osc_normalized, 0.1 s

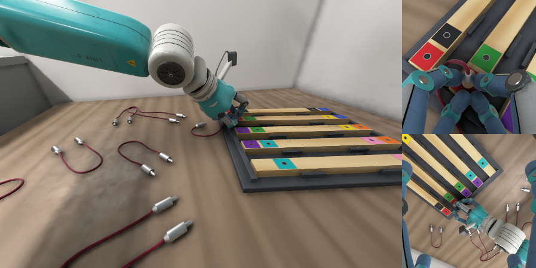R 372 -192 367, 0 0 -100, 0 100 0, 126, tips 0 -73 123, 72 0 123, 0 72 123, -72 0 123. L 510 -110 42, 40 -63 -66, -30 -77 56, 7, tips 0 14 121, 18 0 123, 0 -7 117, -9 0 118. Base. Head -3 32. Camera 168 -5 199, 85 -4 -52, -5 -100 0

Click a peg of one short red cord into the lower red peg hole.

[0.000, 0.000, 0.000, 0.000, 0.000, 0.000, -1.00, 0.000, 0.000, 0.000, 0.000, 0.000, 0.000, 0.000, 0.000, 0.000, 0.000, 0.000, 0.000, -0.006, 0.011, 0.012, 0.000, 0.000, 0.000, 0.65, 0.000, 0.024, 0.004, 0.016, 0.000, 0.002, 0.000, -0.033, 0.014, -0.029, 0.000, 0.011, 0.000, 0.000, 0.000, 0.000, 0.000]
